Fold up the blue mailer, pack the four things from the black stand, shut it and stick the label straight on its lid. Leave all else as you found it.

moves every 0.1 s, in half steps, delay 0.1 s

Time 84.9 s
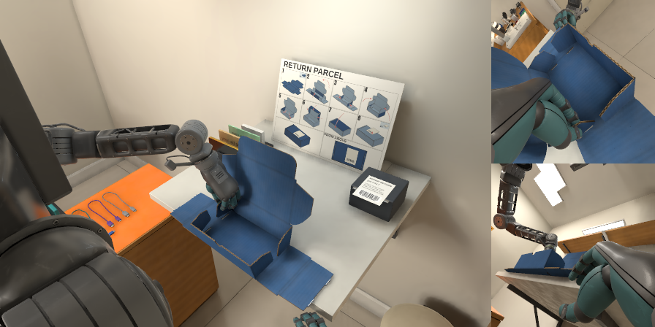C535 R518688352465525590491403524041t515519624i521575625m504575625r488575622e488640266 L473662431495596529428477565000t516461623i521448625m505449624r488449621e371610435

R480484520
R492474510
R498464502
R498454500500498500500
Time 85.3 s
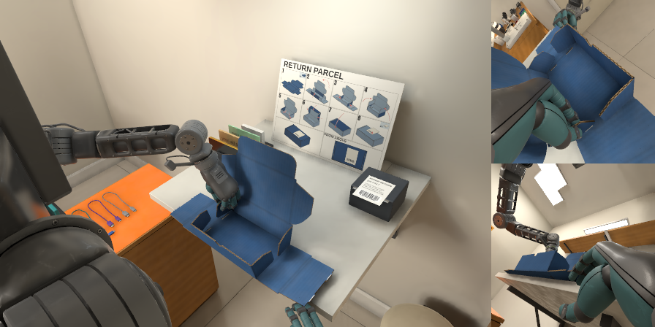C535 R514685355465526590491403524041t515519624i521575625m504575625r488575622e483642266 L473662431495596529428477565000t516461623i521448625m505449624r488449621e371610435

R496448501
R493442504493496497500
R489438508486496493500e495482446 Li498527485m500506498r500501500
R490440510482490489500e514476446
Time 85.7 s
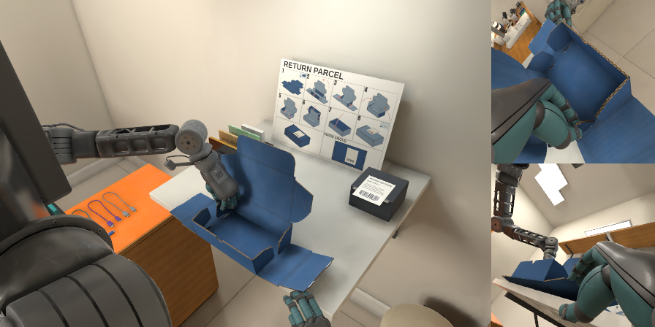C535 R513674356464529588489404527041t515519624i521575625m504575625r488575622e480640259 L473662431495596529428477565000t516461623i521448625m505449624r488450620e371610435

R492446512481482485500 L497510496
R499458515486466482500 L495526493506500497500
R503468516494452479500 L490542490509500494500
R507476517498442478500r499502500 L488540492507500495500
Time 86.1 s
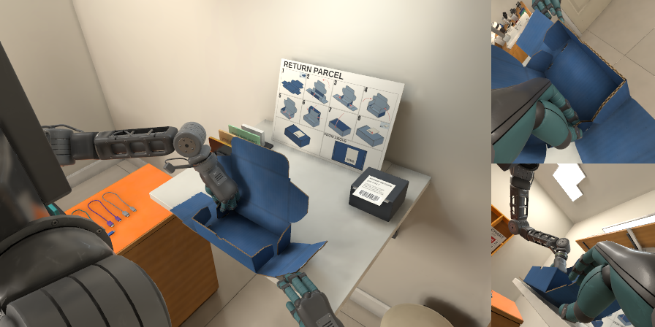C535 R511665358453543577473410534041t515519624i521575625m504575625r488574622e487636251 L473664430497595531427477564000t516461623i521448626m505449624r488450621e370611434

R507476517498440478500 L493526495t505462478i498524487m500508495r501503499
R507478515496444480500
R507482515497454482500
R519490523496476491500r500502500
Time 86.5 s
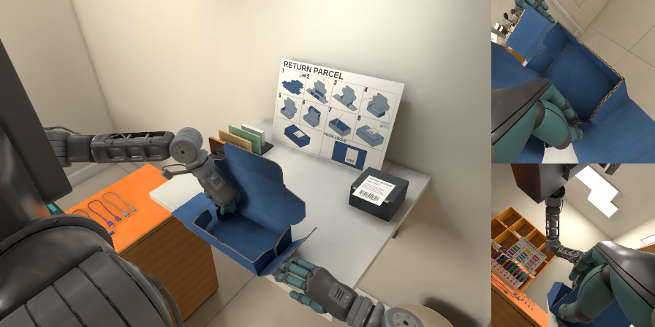C535 R512660361434553554449416520041t515519624i521575625m504575625r487575621e505633264 L473665430500594534426477563000t516461623i521449625m505450623r488451620e368612434

R533498532494498499500e529492545
R543502541490520510500e514496530
R543502544485532515500r500499500
R528498539486532513500
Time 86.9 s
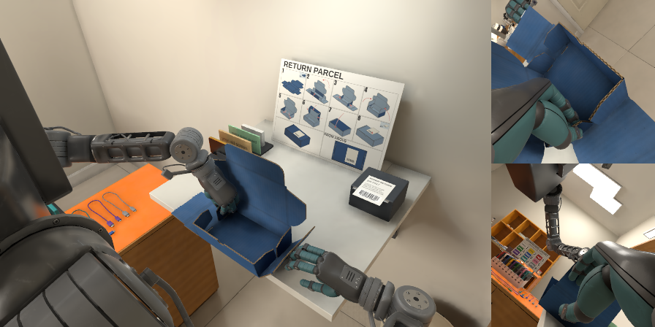C535 R520660368434554552451417525041t515519624i521575625m504575625r487577621e512631274 L473665429500594534426477564000t516461623i521449625m505450623r488451620e368612434

R512492532489522508500 L489522498
R493486526495512505500 L491512498
R480480524 L492500500
R470478524 L492498500
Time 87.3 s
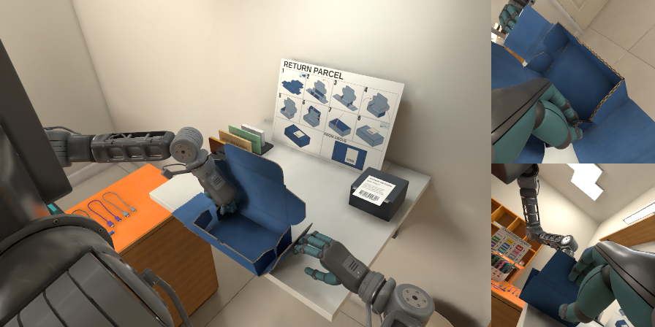C535 R522658375438554557460416537041t515519624i521575625m504574625r487575621e511632274 L473665430500594534426477564000t516461623i521449625m505449623r488451621e368611434

R468480525
R467482531
R464486534
R458494537
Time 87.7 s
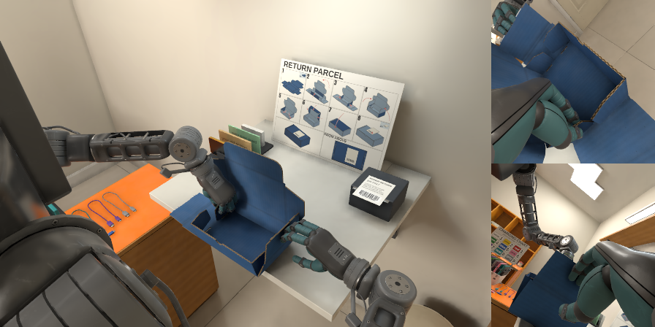C535 R515654381438554557460416537040t515519624i521574625m504575625r487575621e509633275 L472665430499594533426477564000t517461623i521449625m505449623r488451621e368611434

R456502537498500498500e494506513
R460512536487500488500
R468518533477500476500
R474518525466500462500i500501501
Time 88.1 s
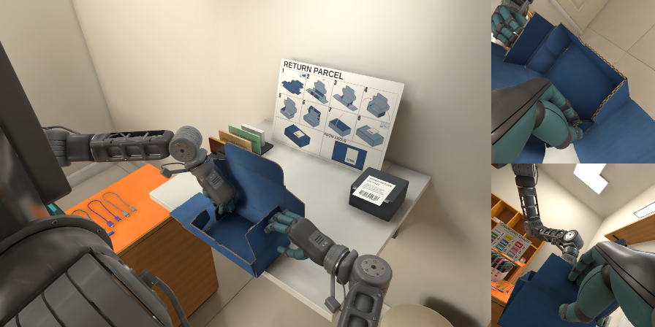C535 R507655388441560554456420541041t515519624i521575625m504575625r487575621e508634277 L472665429499594533426477564000t517461623i521449625m505449623r488451621e368611434

R479514518458502453500
R484516513455502450500
R484524513456500452500i500499500
R486538513461500459500m500500501 L500502500
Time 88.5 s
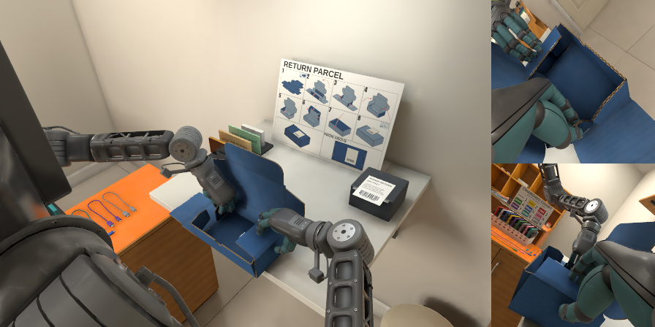C535 R504659391465588532435453560041t515519624i521576626m504575624r487575621e516629277 L472665429499594533426477564000t517461623i521449625m505450623r488451621e368611434

R490550510467502466500
R493552504472500471500i500500499
R496542501477500476500
R499530496485500485500i500498499m500497500
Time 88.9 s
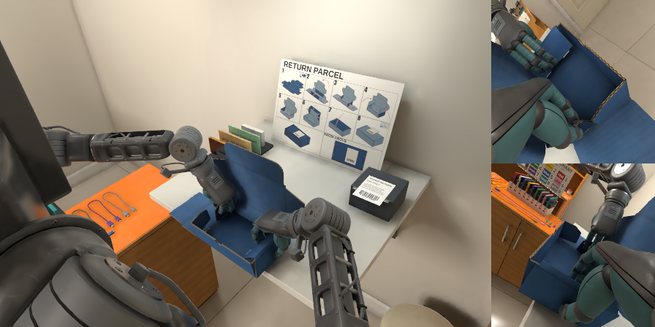C535 R503667393488598512428482567043t515519624i521576625m504578626r487575621e522625283 L472665430499594533426477564000t517461623i521449625m505449623r488451621e368611434

Rt500501500i500499500m500499500
Rt500507499i500497500m500499500
Rt500509499i500496500
Rt500507499i500495500m500498500 Lt502471486i498519491m500506497
Rm500497500r501499500 Lt500489496i499507497m500502499r500501500
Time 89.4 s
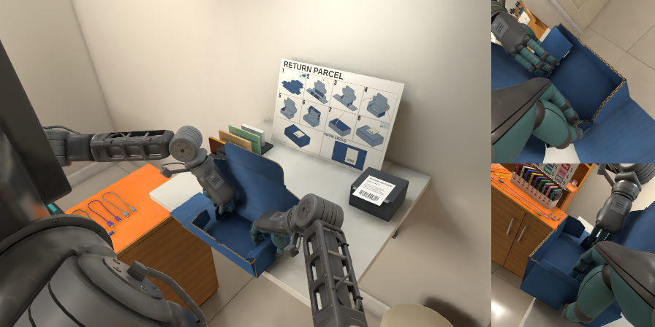C535 R503668393492599509427487567042t515520624i521577625m504578625r487576621e522624285 L472665430499594533426477564000t517461623i521449625m505450623r488451621e368611434

Lt500501500i500499500m500499500r500499500
Lt500503500i500497500m500497500r500496500
Lt500504500i500495500m500495500r500495500
Lt499514500i500482500m500484501r500487500
Lr499483501
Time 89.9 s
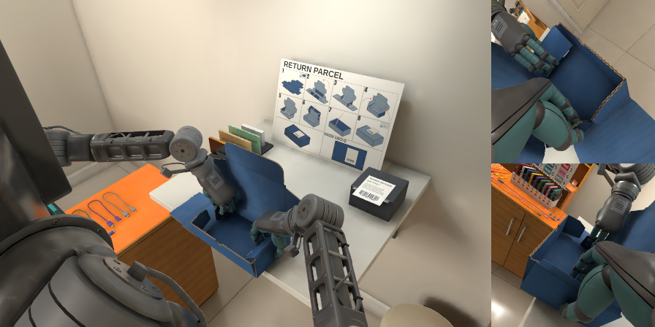C535 R503668393492599509427487567042t515520624i521577625m504578624r488576621e522624285 L472665430499594533427476564004t517465624i521445625m505447623r488448621e368611434

Lt499508501i500489500m500489502
hold
Li500501500
Lt499499500r500499500
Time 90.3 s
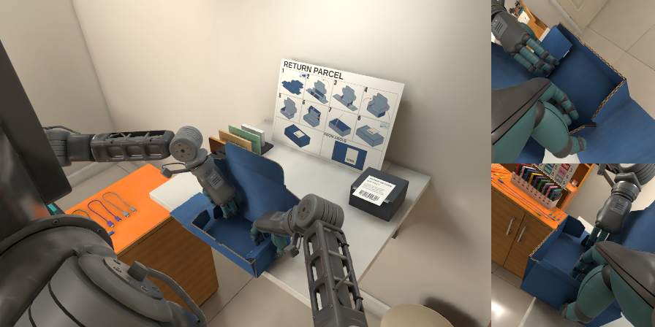C535 R503668393492599509427487567042t515520624i521577625m504578624r488576621e522624285 L472665430499594533427476564030t516476625i521430626m505432625r488432622e368611434

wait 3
Rt501506499
Rm500498501
L499496496t500503500i500497500m499497500r500497500
L495470493e498484511
L492444489t500505500i500495500m500495500r500495500
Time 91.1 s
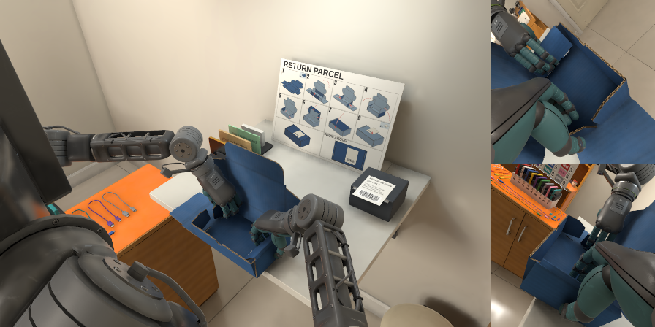C535 R503668393492599509427487567042t516521624i521578625m504578625r488576621e522624285 L472665430499594533427476564030t515476625i521431626m504431626r488430622e368611434

L491430485498496498500
L491434475493488495500t500504500i500496500m500495500r500496500
L495452456483470485500
L498474439475452476500t500504500i500496500m500496500r500496500
